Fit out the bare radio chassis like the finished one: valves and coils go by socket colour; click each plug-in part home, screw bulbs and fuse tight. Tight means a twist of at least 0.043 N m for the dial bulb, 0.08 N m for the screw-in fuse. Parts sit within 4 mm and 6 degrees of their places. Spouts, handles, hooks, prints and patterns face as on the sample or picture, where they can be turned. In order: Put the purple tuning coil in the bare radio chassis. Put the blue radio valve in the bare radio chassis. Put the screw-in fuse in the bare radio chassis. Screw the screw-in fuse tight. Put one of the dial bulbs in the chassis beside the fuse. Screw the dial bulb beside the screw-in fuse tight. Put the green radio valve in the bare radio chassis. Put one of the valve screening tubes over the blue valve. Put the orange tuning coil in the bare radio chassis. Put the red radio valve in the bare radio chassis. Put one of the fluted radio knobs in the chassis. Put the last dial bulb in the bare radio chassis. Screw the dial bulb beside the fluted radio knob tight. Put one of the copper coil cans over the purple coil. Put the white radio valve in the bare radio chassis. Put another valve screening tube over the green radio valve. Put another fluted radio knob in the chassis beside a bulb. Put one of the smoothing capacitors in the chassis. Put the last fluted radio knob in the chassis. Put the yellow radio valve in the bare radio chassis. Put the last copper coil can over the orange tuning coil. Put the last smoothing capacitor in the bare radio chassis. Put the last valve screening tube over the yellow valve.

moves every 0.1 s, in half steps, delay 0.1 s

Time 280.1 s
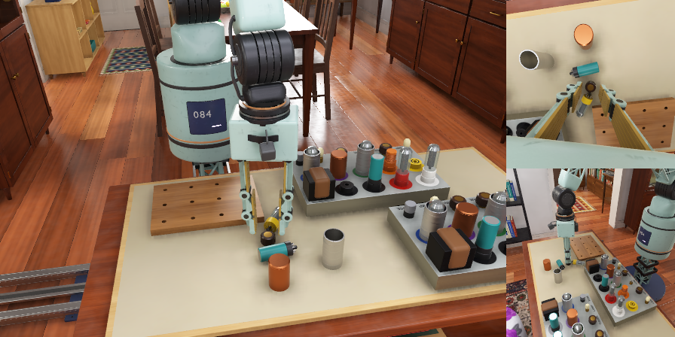C531 R505640427500600500401500511046e488454486

R500534500
R501536498
R500526500500502500500
hold
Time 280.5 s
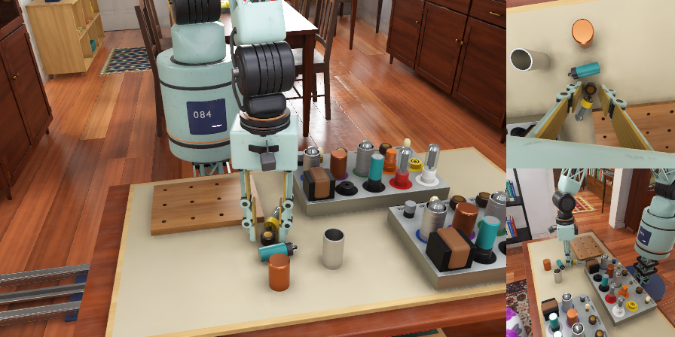C531 R505646427500600500401500511046e489458483

R500504500
hold
R500500500500500500473
R500500500
